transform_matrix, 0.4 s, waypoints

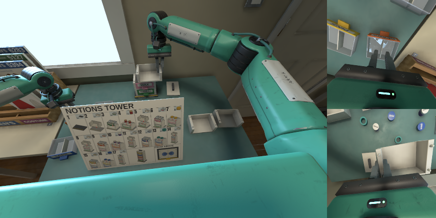R 668 -45 190, -21 0 -98, 0 100 0, 12. L 536 429 76, 0 0 -100, -28 96 0, 22. Base. Head -6 54. Camera 129 -6 588, 58 -6 -81, -11 -99 0
right matrix: -0.977 -0.004 -0.212 0.668 -0.003 1.000 -0.004 -0.045 0.212 -0.003 -0.977 0.190; gripper: 0.012
left matrix: -0.961 -0.277 -0.004 0.536 -0.277 0.961 0.003 0.429 0.003 0.003 -1.000 0.076; gripper: 0.022
base: 0.000 0.000 0.000
head: -0.105 0.944

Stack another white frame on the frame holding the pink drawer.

right matrix: -0.980 0.005 -0.199 0.699 0.002 1.000 0.017 0.025 0.199 0.016 -0.980 0.188; gripper: 0.007
left matrix: -0.962 -0.273 -0.004 0.536 -0.273 0.962 0.004 0.429 0.003 0.005 -1.000 0.076
base: 0.001 0.001 0.000
head: -0.104 0.944
